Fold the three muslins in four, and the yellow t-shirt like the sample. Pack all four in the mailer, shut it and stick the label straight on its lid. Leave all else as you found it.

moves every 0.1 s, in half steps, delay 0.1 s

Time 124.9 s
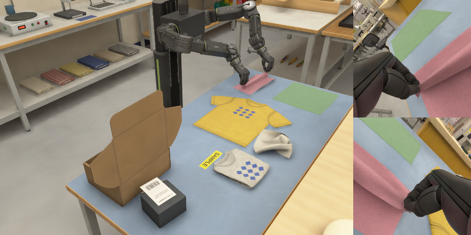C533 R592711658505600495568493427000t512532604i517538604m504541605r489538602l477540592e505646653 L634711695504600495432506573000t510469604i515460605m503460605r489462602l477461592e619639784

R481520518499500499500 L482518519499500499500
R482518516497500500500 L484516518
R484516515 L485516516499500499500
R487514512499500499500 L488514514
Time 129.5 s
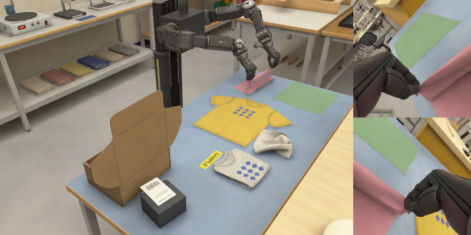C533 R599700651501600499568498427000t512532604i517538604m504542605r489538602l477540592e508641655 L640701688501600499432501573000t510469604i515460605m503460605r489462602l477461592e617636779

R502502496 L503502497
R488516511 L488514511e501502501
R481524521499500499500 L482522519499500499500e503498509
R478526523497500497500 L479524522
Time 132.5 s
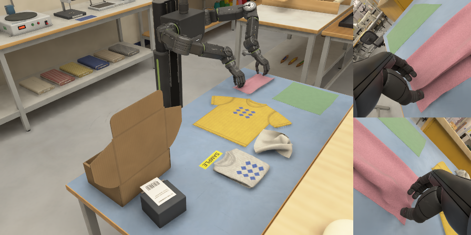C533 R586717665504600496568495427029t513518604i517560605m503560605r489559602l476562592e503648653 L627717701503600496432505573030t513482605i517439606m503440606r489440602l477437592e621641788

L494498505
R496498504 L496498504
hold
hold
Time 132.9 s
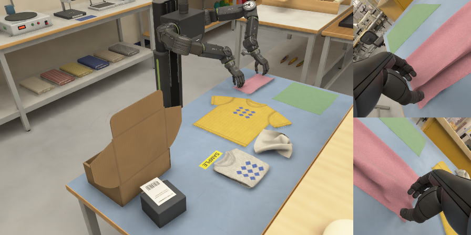C533 R585717665504600496568495427031t513518604i517560605m503561605r490562602l477564591e503648653 L627717702503600496432505573031t513483605i517439606m503439606r489439602l477437592e621640788

hold
R497488503499494501500t500496500i500505500m500504500r500504500l500504500 L499492501500498500500t500504500i500496500m500495500r500496500l500495500
R497476506499488501500 L498484504
R500464508500480500500 L498470510500496500500
R502458511501472501500 L501460516
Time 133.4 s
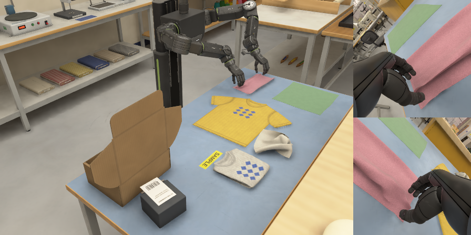C533 R585714666503600496572495430038t513515604i517565605m503565605r489565602l477567592e502647652 L627715702503600496431505572038t513486605i517435606m503435606r489435602l477433592e621640788

R507458513501466501500t500499500 L501450521501496501500r500499500
R508464514501462501500e487474501 L502448523501496501500
R508476512501462501500e489482500 L499458520501496501500e495472518
R508484509500462500500e487492498 L500470514
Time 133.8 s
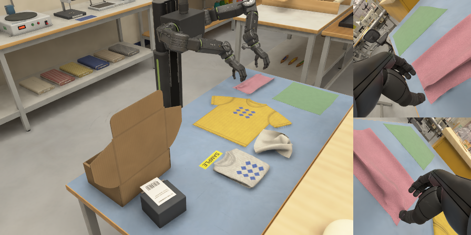C533 R586708668503600497585496447039t513514604i517565605m503565605r490565602l477567591e499643652 L627707706503600497429504570039t513487605i517435606m503434606r489434602l477432592e620635793

R508490506500460500500e490496498 L501478513501498501500
R510492505500460500500 L501482513
R513492505500460500500 L501480516501498501500
R514492506501460501500 L499480517
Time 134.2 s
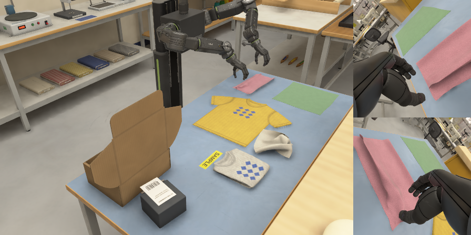C533 R588706669503600498595497470039t513513604i517565605m503565605r490565602l477567591e497641652 L627703708502600497428503570040t513487605i517435606m503434606r489434602l477432592e620632795

R515494508501460501500 L501478518501498501500
R517494506500462500500 L501478518
R518494508500462500500 L499478520501498501500
R520494506500460500500 L501478521500496500500
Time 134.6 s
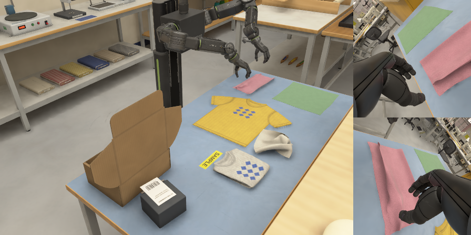C533 R591705670502600499600498494039t513513604i517565605m503565605r490565602l477567591e497640652 L628699711501600498428502569040t513487605i517435606m503434606r489434602l477432592e620630799

R522492509500460500500 L499476523
R524494508500460500500 L501476524
R524494508499460501500 L501476524501498501500
R525496506499460501500e535524508 L502474526
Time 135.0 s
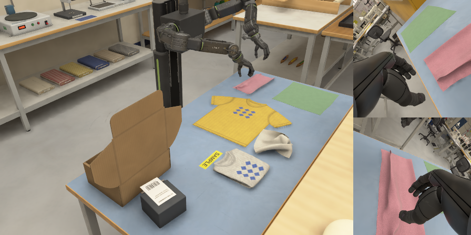C533 R596704671502600499598498519039t513513604i517565605m503565605r490565602l477567591e500643652 L628695715501600498426502568040t513487605i517435606m503434606r489434602l477432592e619629803

R527494508500460500500 L502474526501498501500
R528494509500460500500 L501474527503498500500
R528494509500460500500 L501474527
R528496509500460500500 L501474527501498501500
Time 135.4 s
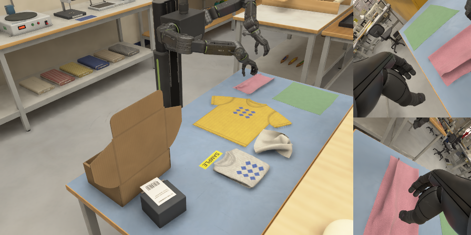C533 R601703672501600500590499543039t513513604i517565605m503565605r490565602l477567591e506647654 L628691720501600499425501567040t513487605i517435606m503434606r489434602l477432592e619628809

R527496508500464500500 L501474527e494488525
R525498509500468500500 L501476524501498501500
R521498508500472500500 L501480521
R515498505500478500500 L499484517
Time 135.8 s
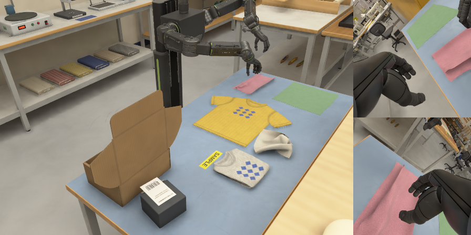C533 R606703674500600500578500562039t513513604i517565605m503565605r490565602l477567591e514652657 L629687724500600499425501566040t513487605i517435606m503434606r489434602l477432592e618626814

R508498503
hold
R499498501499498499500
hold
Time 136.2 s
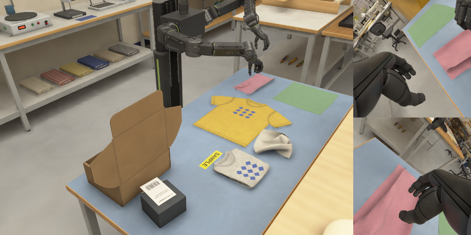C533 R608703674500600500574500568039t513513604i517565605m503565605r490565602l477567591e519654660 L629685726500600500425500566040t513487605i517435606m503434606r489434602l477432592e617625816

hold
R499506501
R501516501
R503526503
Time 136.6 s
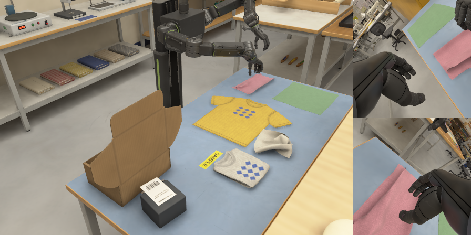C533 R608703674501600500573500568039t513513604i517565605m503565605r490565602l477567591e519654660 L629685726500600500425500566040t513487605i517435606m503434606r489434602l477432592e617625816

R506534503
R507540504
R508544506e517522512
R508544506e518520513
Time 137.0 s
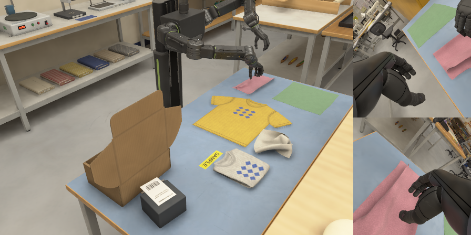C533 R610710675501600500573499568039t513513604i517565605m503565605r490565602l477567591e520658661 L629685726500600500425500566040t513487605i517435606m503434606r489434602l477432592e617625816

R507538504
R507532504
R503526503
R501514501
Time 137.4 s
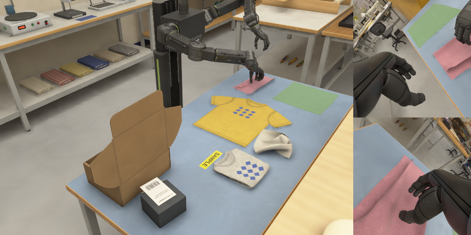C533 R611717676500600500573500568039t513513604i517565605m503565605r490565602l477567591e523661663 L629685726500600500425500566040t513487605i517435606m503434606r489434602l477432592e617625816

hold
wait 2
R497500503
R499504501
R497508500
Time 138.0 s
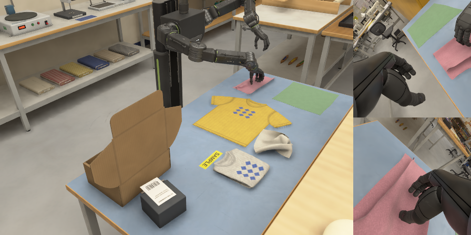C533 R612718676501600500573500568039t513513604i517565605m503565605r490565602l477567591e523662663 L629685726500600500425500566040t513487605i517435606m503434606r489434602l477432592e617625816

R497510500
R497510500
R499510501
R497512500
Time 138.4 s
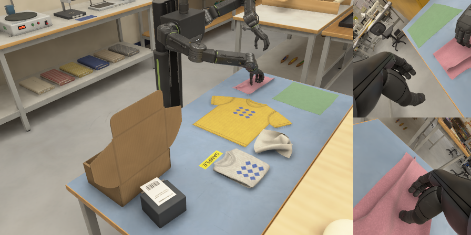C533 R612720676501600500573499568039t513513604i517565605m503565605r490565602l477567591e523663663 L629685726500600500425500566040t513487605i517435606m503434606r489434602l477432592e617625816

R497510500
Rm500501500
hold
Ri501500500
Rm500501501
Rt500501501
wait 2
Rt500502500i500499500m500499500r500498500l500497500
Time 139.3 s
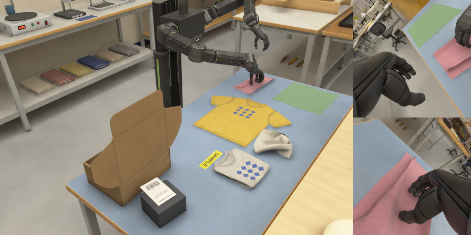C533 R612720676501600500573499568040t513513605i518565605m503565605r490565602l477567591e524663664 L629685726500600500425500566040t513487605i517435606m503434606r489434602l477432592e617625816

R497508500t500506500i500495500m500495500r500495500l500494500
Rr500495500l500494500
Ri500495500m500495500r500495500l500494500
Rt500506499i500495500m500495500r500495500l500495500
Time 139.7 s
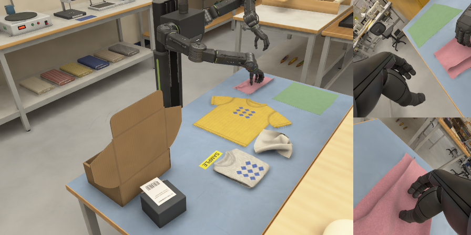C533 R612720676501600500573500568034t513514605i518561605m503561605r490561602l477561591e524663664 L629685726500600500425500566040t513487605i517435606m503434606r489434602l477432592e617625816

Rt500507499m500495500r500495500l500495500
Ri500495500m500495500r500495500l500495500
Rt500505500i500495500m500495500r500495500l500495500
Rt500504500i500495500m500495500r500495500l500495500
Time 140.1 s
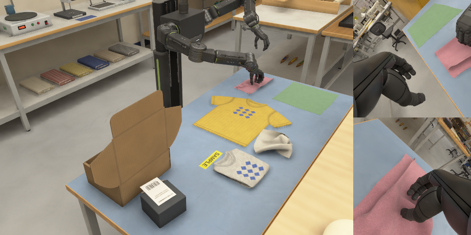C533 R612720676501600500573499568025t512519604i518557605m503555605r490554602l477555592e524663664 L629685726500600500425500566040t513487605i517435606m503434606r489434602l477432592e617625816

Rt500505500i500495500m500495500r500495500l500495500
Rt500505500i500495500m500495500r500495500l500495500
Rt500506500i500495500m500495500r500495500l500495500
Rt500506500i500495500m500495500r500495500l500495500
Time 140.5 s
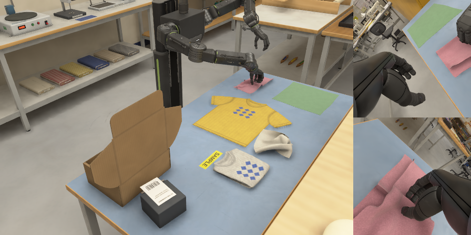C533 R612720676501600500573499568016t512522605i518551605m503549605r490548602l476549592e524663664 L629685726500600500425500566040t513487605i517435606m503434606r489434602l477432592e617625816

Rt501506500i500495500m500495500r500495500l500495500
Rt501506500i500494500m500495500r500494500l501495500
Rt501507500i500494500m500495500r500494500l501495500
Rt501508500i500493499m500494500
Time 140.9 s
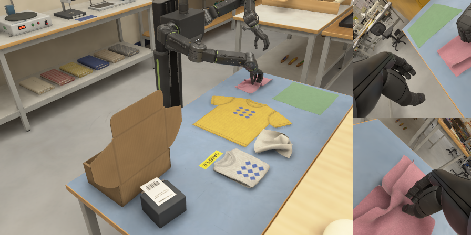C533 R612720676501600500573499568006t512526605i518546606m503544606r489542603l477542592e524663664 L629685726500600500425500566040t513487605i517435606m503434606r489434602l477432592e617625816

Rt501503499i500493498m500494499
Rt501511497i499495498m500497498
Rt502518495i498492497m500495498
Rt502523493i498490496m501495497
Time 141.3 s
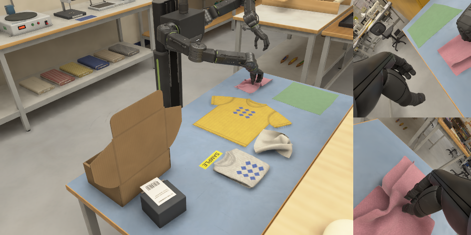C533 R612720676501600500573500568003t512526606i518542605m503541606r489539603l477540592e524663664 L629685726500600500425500566040t513487605i517435606m503434606r489434602l477432592e617625816

R497508500
hold
hold
hold
hold
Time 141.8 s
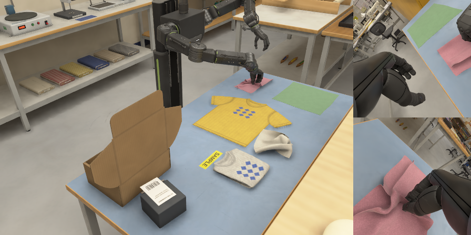C533 R612720676501600500573500568000t512528606i517540605m504541606r489539603l477540592e523663664 L629685726500600500425500566040t513487605i517435606m503434606r489434602l477432592e617625816

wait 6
R499510501
hold
hold
R499508501
hold
hold
hold
hold
R499494501
R497488500
R497474500
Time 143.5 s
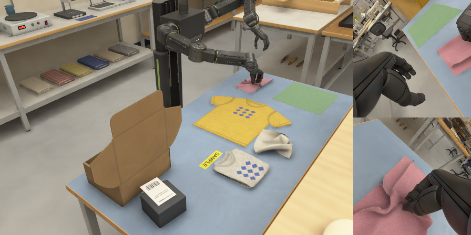C533 R612719676501600500573500568000t512528606i517540605m504541606r489539603l477540592e524663664 L629685726500600500425500566040t513487605i517435606m503434606r489434602l477432592e617625816

R496460501
R496448501501500501500
R496444498
R496442498
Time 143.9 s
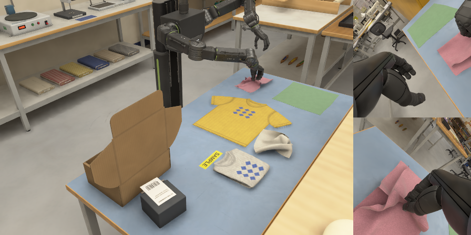C533 R612712676500600500573500568000t512528606i517540605m504541606r489539603l477540592e523660663 L629685726500600500425500566040t513487605i517435606m503434606r489434602l477432592e617625816

R496442498500504500500
R496442496500514500500e490464493 Le500500494
R495444494500524500500e485462490
R495446491501530501500e483458491
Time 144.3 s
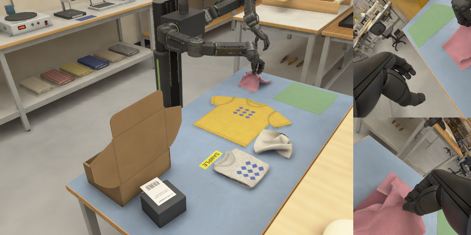C533 R611702675500600500577500564000t512528606i517540605m504541606r489538603l477540592e522655662 L629685726500600500425500566040t513487605i517435606m503434606r489434602l477432592e617625816

R496446487501532499500
R496450484500532500500
R496454481500532500500
R496466481500532500500
